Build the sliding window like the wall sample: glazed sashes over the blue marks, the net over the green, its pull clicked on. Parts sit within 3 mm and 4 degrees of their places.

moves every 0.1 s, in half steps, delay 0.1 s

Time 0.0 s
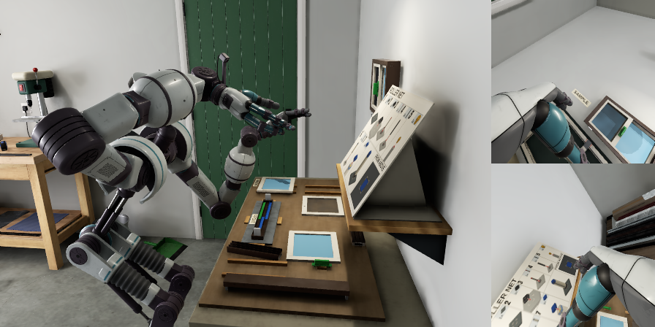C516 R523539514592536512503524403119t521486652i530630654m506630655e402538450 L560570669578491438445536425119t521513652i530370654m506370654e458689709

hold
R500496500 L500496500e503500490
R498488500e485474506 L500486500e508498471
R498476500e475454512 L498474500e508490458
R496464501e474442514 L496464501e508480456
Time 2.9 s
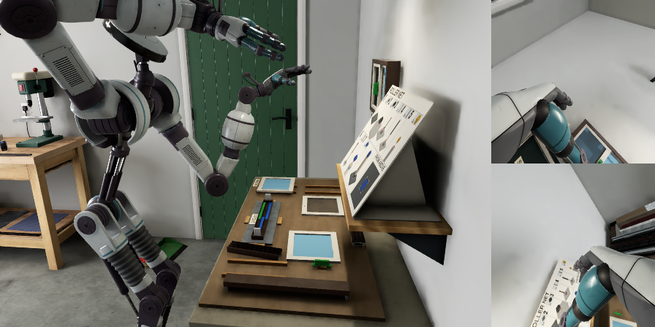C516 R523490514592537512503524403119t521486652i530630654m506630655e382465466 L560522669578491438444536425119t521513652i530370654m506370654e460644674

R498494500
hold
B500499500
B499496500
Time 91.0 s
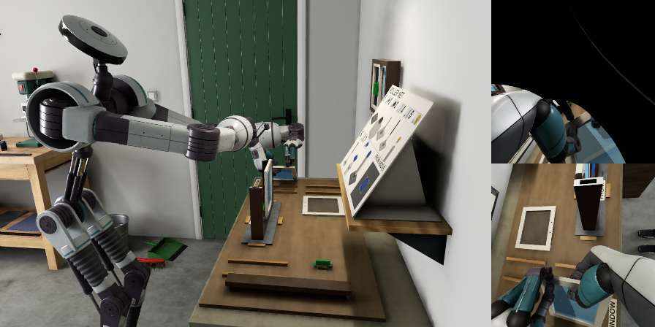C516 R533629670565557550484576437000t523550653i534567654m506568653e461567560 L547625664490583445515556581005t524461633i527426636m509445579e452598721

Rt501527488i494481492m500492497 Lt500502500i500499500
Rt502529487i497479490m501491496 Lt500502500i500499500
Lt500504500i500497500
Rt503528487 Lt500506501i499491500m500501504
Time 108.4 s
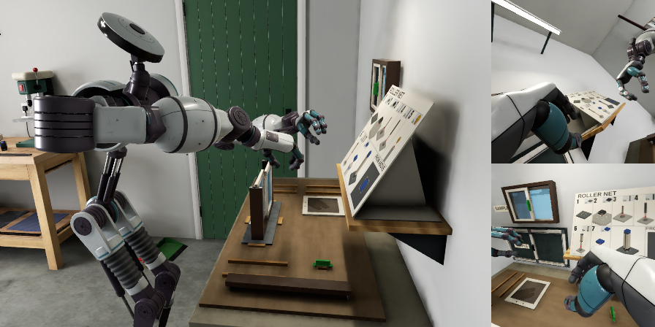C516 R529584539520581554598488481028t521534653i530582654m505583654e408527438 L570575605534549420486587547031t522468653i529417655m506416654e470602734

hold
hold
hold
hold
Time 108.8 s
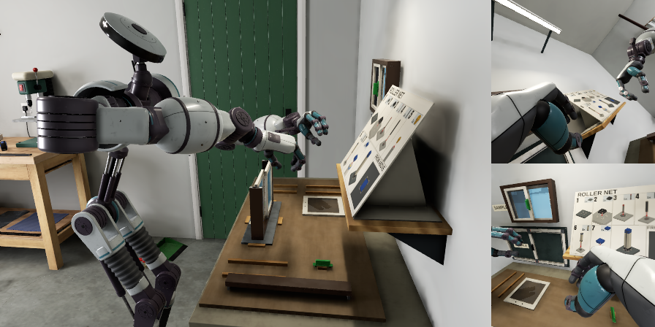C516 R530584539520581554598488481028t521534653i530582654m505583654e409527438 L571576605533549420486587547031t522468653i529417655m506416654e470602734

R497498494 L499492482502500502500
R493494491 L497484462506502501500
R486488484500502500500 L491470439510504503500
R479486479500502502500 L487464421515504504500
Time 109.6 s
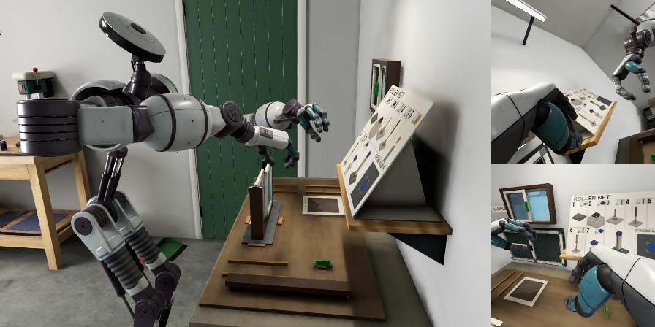C516 R523579534520582553597490480028t521534653i530582654m505583654e398528436 L566566580528563428486577562031t522468653i529417655m506416654e492581725

R480482489501502504500 L475496393533504503500e572440423
R478486489499502504500 L475508393535506501500e567444416
R480486491499500504500 L475524395535508501500e561454406
R483488492499500504500 L475536398533508501500e555462401
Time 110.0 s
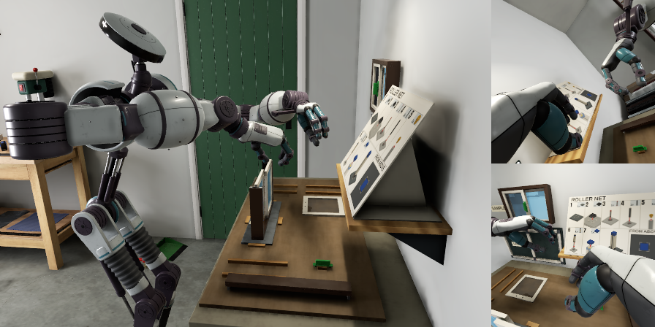C516 R519576531518583552598492479028t521534653i530582654m505583654e393528435 L560567557524580444488559580031t522468653i529417655m506416654e506569707

R487490496 L478548404532508499500
R489490495501500504500 L479554408530508498500
R489490495 L480562414530510498500
R492492497500500502500 L482570418528512498500
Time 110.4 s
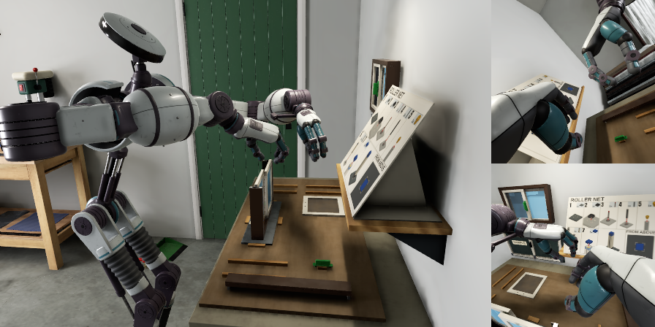C516 R516573530515584553598495479028t521534653i530582654m505583654e391529435 L555579537521590463493539592031t522468653i529417655m506416654e515564685

R492494499498500502500 L485574423526512498500e519490404
R494494499 L486580429524510499500e513492409
R496492501500500502500 L488582433522512497500e507500410
R496496501 L489586435522512497500
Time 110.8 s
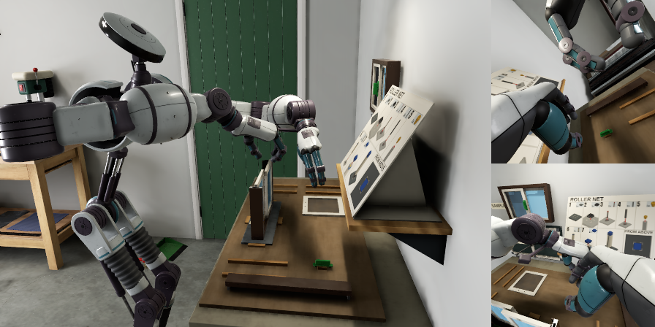C516 R514572530514584552598496479028t521534653i530582654m505583654e390529435 L552596521519596480502520598031t522468653i529417655m506416654e518564664

R496496501 L489588437522512497500
R496496499 L490592441520514497500
R498496500 L492590445518514495500e490518417
R498498502 L495588450516512496500e487516421
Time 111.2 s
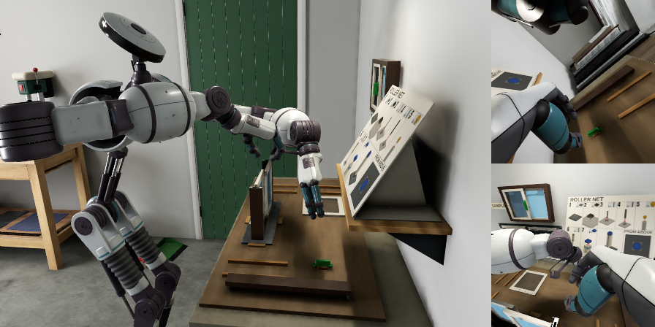C516 R513571530514584552598497479028t521534653i530582654m505583654e389529435 L549619507520598495514503599031t522468653i529417655m506416654e516567644

R498498502 L496576456514510496500
L495562464512508496500
R498498500 L494546475508506497500
L495532482504506497500
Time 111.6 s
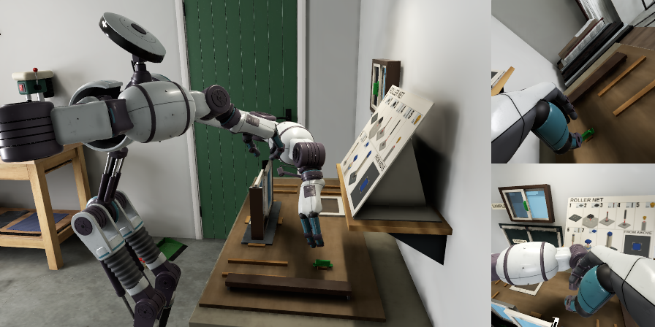C516 R513571530514584552598497479028t521534653i530582654m505583654e389529435 L549632499522598502520494598031t522468653i529417655m506416654e513571630

L499516490
L499506496
hold
L502500502502500500500
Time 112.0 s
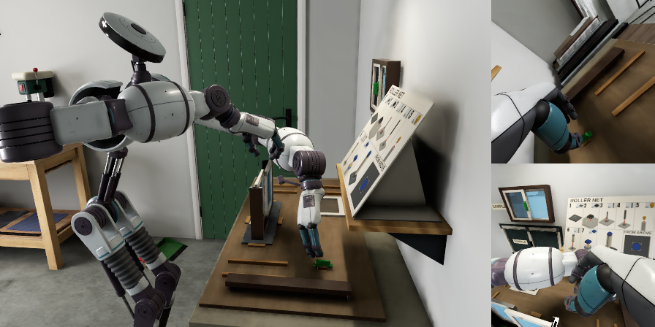C516 R513570530514584552598497479028t521534653i530582654m505583654e389529435 L548635498523597502522493597031t522468653i529417655m506416654e512572628

hold
L500500498500500500500
Le502492502
Le508474501
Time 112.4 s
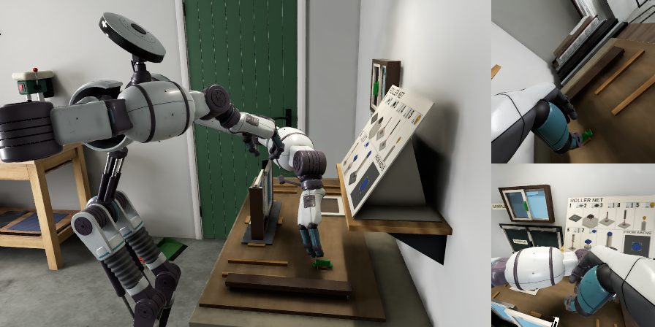C516 R513571530514584552598497479028t521534653i530582654m505583654e389529435 L548636498522597503522492597031t522468653i529417655m506416654e512571628

L500498502e510458501
Le510452499
Le510448497
Le507454495
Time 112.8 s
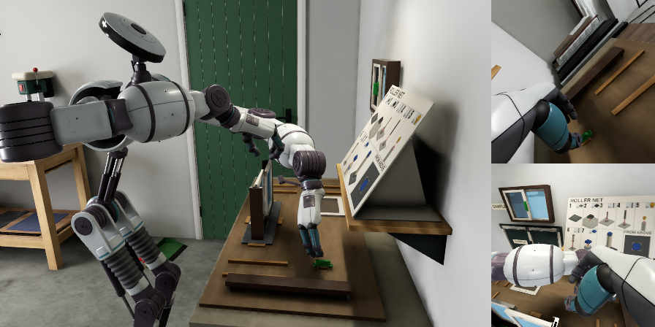C516 R513570530514584552598497479028t521534653i530582654m505583654e389529435 L548635498523597503522492597031t522468653i529417655m506416654e514561627

R500500500
hold
hold
L509512505
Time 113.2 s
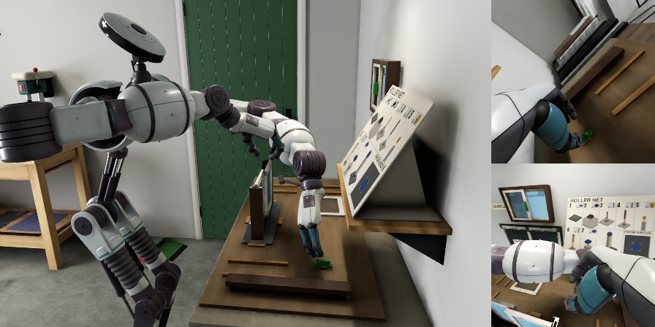C516 R513571530514584552598497479028t521534653i530582654m505583654e389529435 L548635498523597503522492597031t522468653i529417655m506416654e515558627

L517524508500502500500
L519534507
L517534506500502502500
L513534504
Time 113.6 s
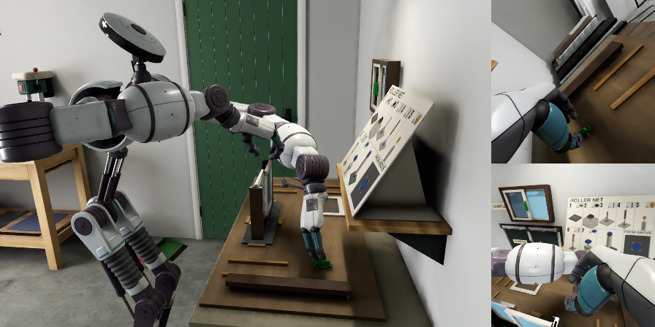C516 R513571530514584552598497479028t521534653i530582654m505583654e389529435 L552641499522597503523492597031t522468653i529417655m506416654e513564626

L510530503e492536497
L506528501e492536497
L506526501e493524497
L504514499e495508497
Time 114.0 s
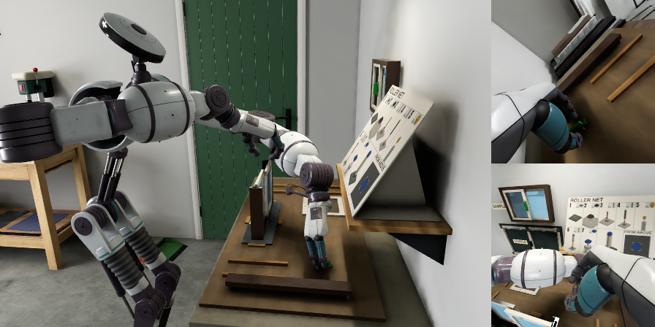C516 R513571530514584552598497479028t521534653i530582654m505583654e389529435 L554647500521598503523492597031t522468653i529417655m506416654e512570625

hold
hold
hold
Lt500499500i500502500m500501500
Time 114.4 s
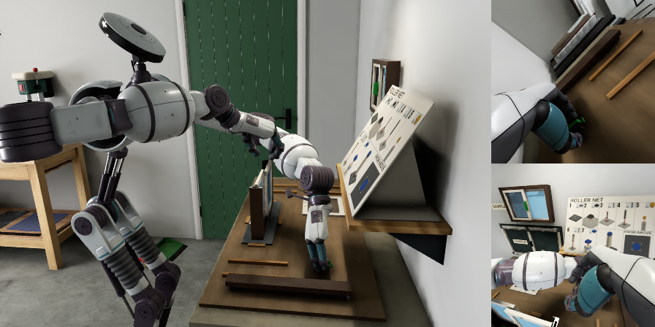C516 R513571530514584552598497479028t521534653i530582654m505583654e389529435 L554649500522598503523492597031t522468653i529417655m506416654e512570625

Lt500495500i500505500m500504500
hold
Lt500496500i500505500m500504500
Lt500496500i501500500m499504500
Lt500496500m499504500
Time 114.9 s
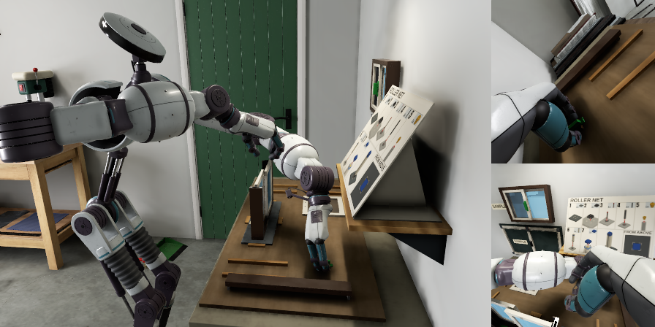C516 R513571530514584552598497479028t521534653i530582654m505583654e389529435 L554649500522598503523492597022t522463653i530421655m506421654e512570625

Lt499496500m500504500
Lt499496500m500505500
Lt500496500m500505500
Lt500496500m500505500
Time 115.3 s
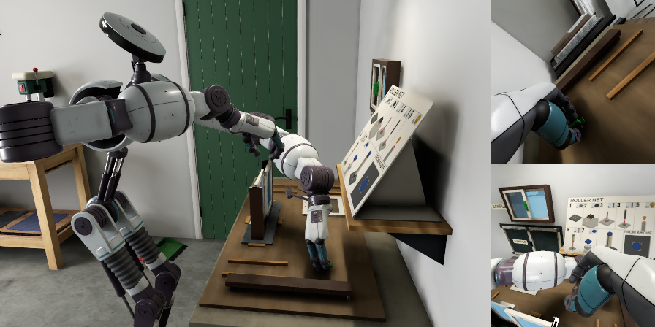C516 R513571530514584552598497479028t521534653i530582654m505583654e389529435 L554649500522598503523492597015t521458653i530420655m506426655e512570625

L500500500t500496500m500499500
Lt500496500
Lt500496500
Lt500496500
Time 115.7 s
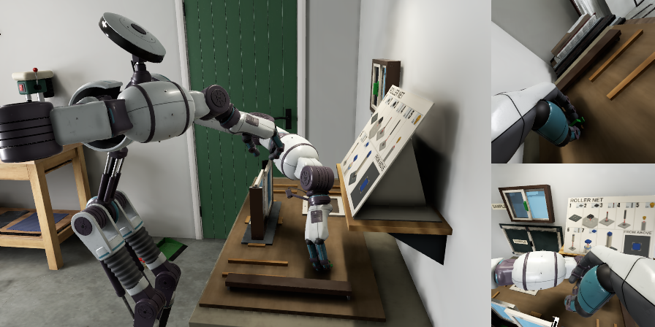C516 R513571530514584552598497479028t521534653i530582654m505583654e389529435 L554649500522598503523492597012t521454653i530420655m506425655e512570625

Lt500495500
Lt500499500i499502500m500501500
Lt501495498i499505499m500503499
hold
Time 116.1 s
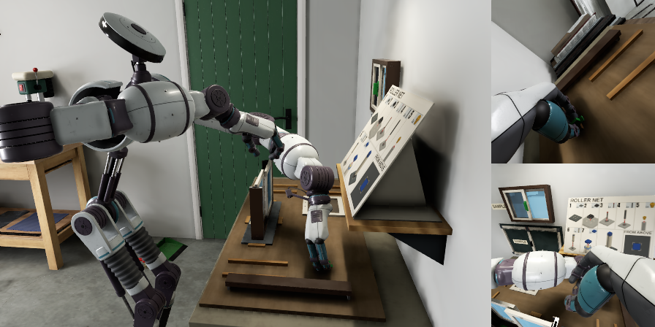C516 R513571530514584552598497479028t521534653i530582654m505583654e389529435 L554648500522598503523492597009t521452654i530420655m506425655e512570625

Lt501494498i500505499m500503499
hold
hold
Lt500497499i500502499m500501499
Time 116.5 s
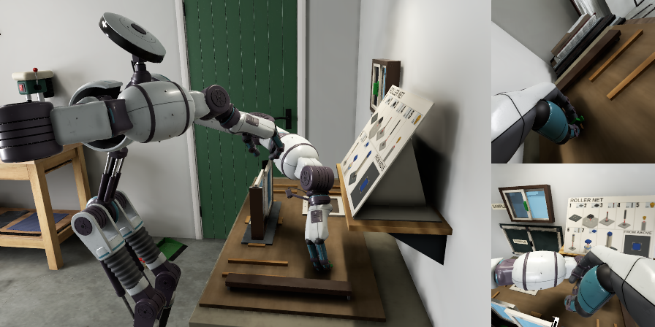C516 R513571530514584552598497479028t521534653i530582654m505583654e389529435 L554648500522598503523492597007t521451653i530422655m505426654e512570625

Lt500500499i500499500m500499500
Lt500501500
Lt500501500i500499500m500499500
Lt500501500i500499500m500498500
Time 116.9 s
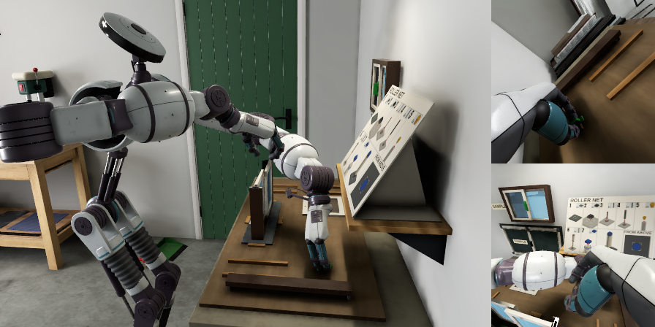C516 R513571530514584552598497479028t521534653i530582654m505583654e389529435 L554649500522598503523492597009t521452653i530421655m505425654e512570625

Lt500502500i500498500
Lt500506500i500495500m500495500
Lt500516500i500492500m500492500
Lt501519500i500493500m500492500
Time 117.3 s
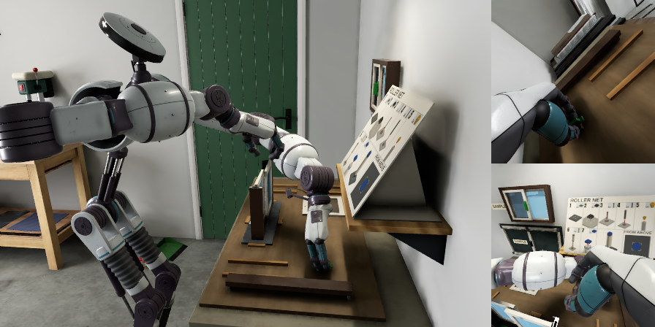C516 R513571530514584552598497479028t521534653i530582654m505583654e389529435 L554649500522598503523492597016t521455653i530417655m505422654e512570625

Lt500511500i500496500m500496500
Lt500503500
hold
hold
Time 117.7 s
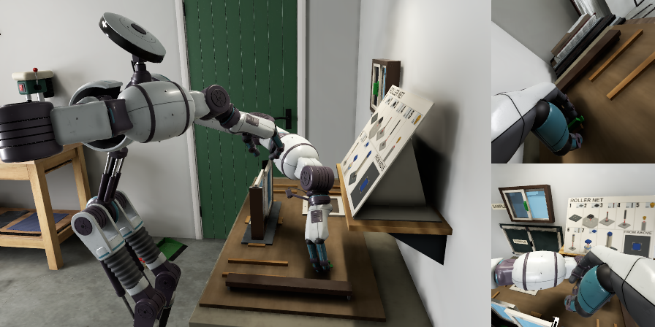C516 R513571530514584552598497479028t521534653i530582654m505583654e389529435 L554649500522598503523492597034t521468653i530412655m505416654e512570625

hold
L496486501
L494470499
L492458499i500500499
L488454500i500502500
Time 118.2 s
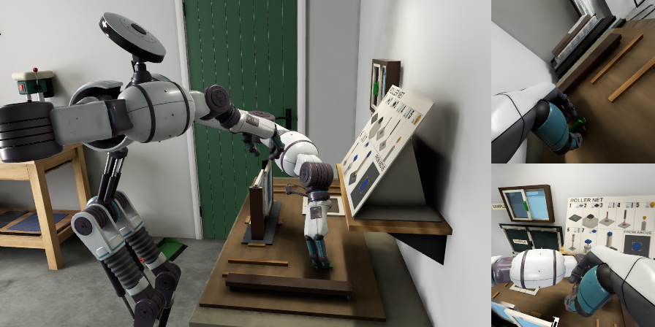C516 R513571530514584552598497479028t521534653i530582654m505583654e389529435 L552642500522598503523492597034t521468653i530412654m505416654e513567627

L490452499e509468507
L490454497i500503500e507468505
L492464499i500503500e507476503
L494478499
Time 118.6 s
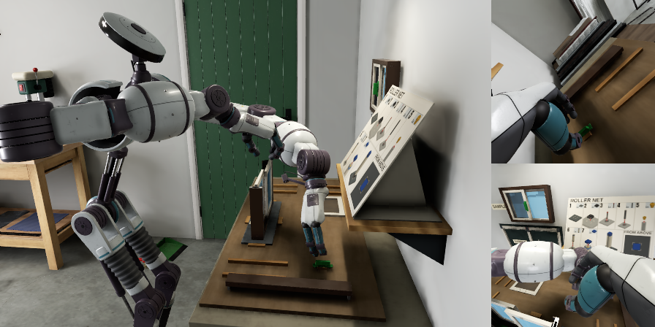C516 R513571530514584552598497479028t521534653i530582654m505583654e389529435 L550633499522598503523492597033t521468653i530415654m505416654e514561628

L498488500
L500492500500500502500
hold
hold
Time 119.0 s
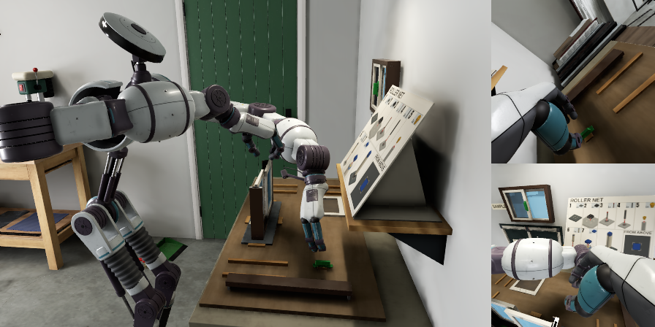C516 R513571530514584552598497479028t521534653i530582654m505583654e389529435 L550631499521598503523492597032t521468653i530416655m505416654e515560629

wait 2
R496482501502498502500 L501496496502496498500
R492462499 L505492489505494493500
R488440498502496500500 L505488481506492487500e497484476
R486428498502496498500 L503490479505488481500e495496479
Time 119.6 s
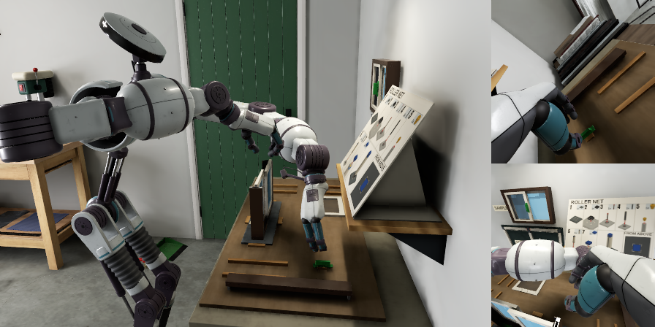C516 R512565530513584553598498480028t521534653i530582654m505583654e388528435 L551630498524597506520489597032t521468653i530416655m505416654e514558626

R494430499500498498500 L494506487501488476500e498514500
R504444501498500498500 L487520496493490477500e501530524
R513472504498502498500 L487530510489500493500e503540536
R517490504498504500500 L492522515490510512500
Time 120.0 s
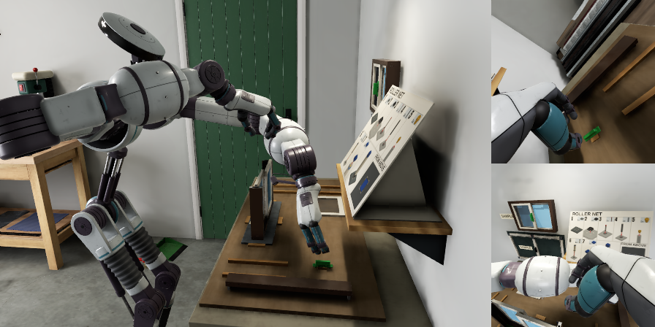C516 R511551530514584553598496481028t521534653i530582654m505583654e388525435 L549633496537593505512490599032t521468653i530416655m505416654e514563628

R512498502 L500510514497514519500
R504498499500500502500 L503502506503512520500
L504492499502508516500
R497498496 L500494498502504512500
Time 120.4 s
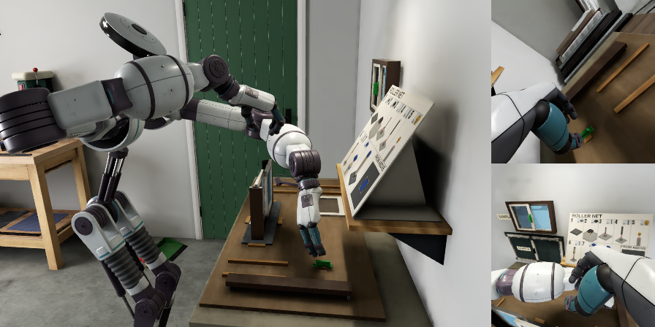C516 R513551530513584552598497480028t521534653i530582654m505583654e390524436 L550634498526597502520492598032t521468653i530416655m505416654e513567629

L500498502
R500498502500502502500 L502500502502502502500
hold
R500500500500500500500 L502500500500500500500
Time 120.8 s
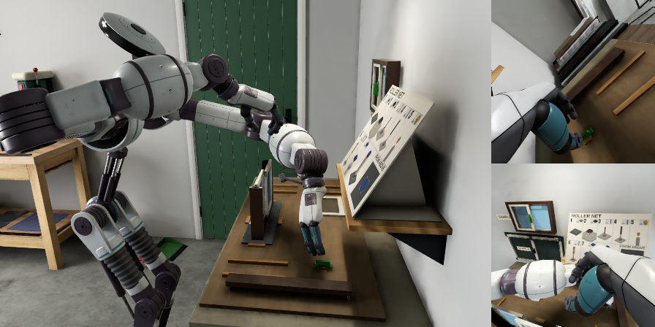C516 R513550530513584553598498479028t521534653i530582654m505583654e390524436 L549634498522598503523492597032t521468653i530416655m505416654e513567628

R500502498
hold
hold
Le506474499
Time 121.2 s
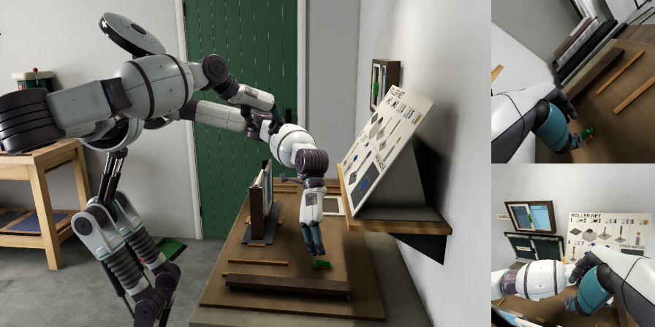C516 R513551530513584553598498479028t521534653i530582654m505583654e390524436 L550634498522597503522492597032t521468653i530416655m505416654e513567628

Le508454497
Le507446495
L498500500e507450493
Le505456493
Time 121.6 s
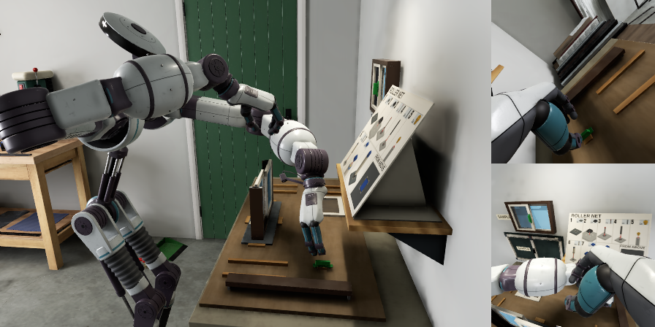C516 R513551530513584553598498479028t521534653i530582654m505583654e390524436 L550634498522597503522492597032t521468653i530416655m505416654e515557627

hold
L502498500
hold
hold
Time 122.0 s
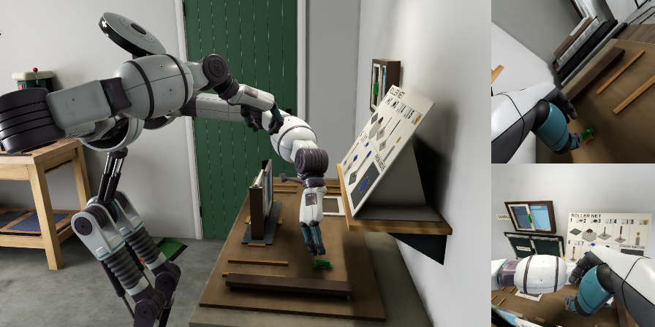C516 R513551530513584553598498479028t521534653i530582654m505583654e390524436 L550634498522597503522492597032t521468653i530416655m505416654e515554626

hold
L504514499
L508528501
L510538501e493548497
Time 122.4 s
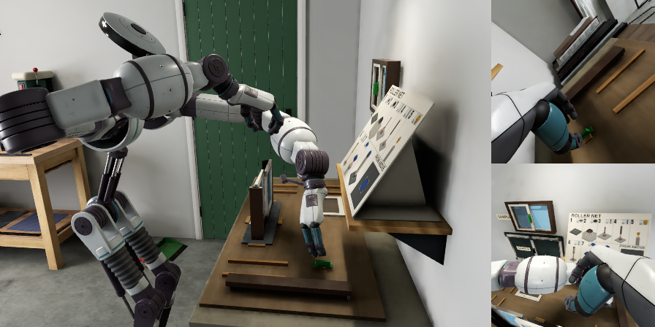C516 R513551530513584553598498479028t521534653i530582654m505583654e390524436 L550637498522597503523492597032t521468653i530416655m505416654e514556626

L512538500e490560499
L510540501e488556498
L510530501e489536495
L506528501
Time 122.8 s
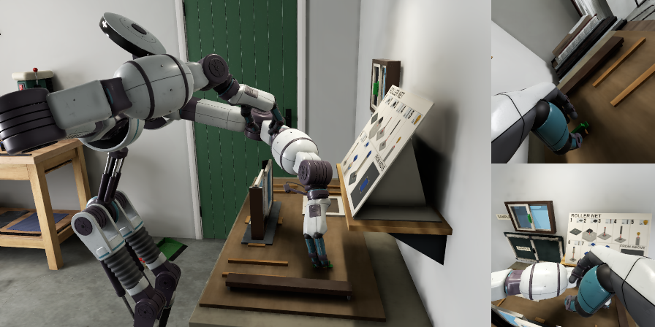C516 R513551530513584553598498479028t521534653i530582654m505583654e390524436 L553645498522598503522492597032t521468653i530416655m505416654e512568625

L504526501
L504516499
hold
hold
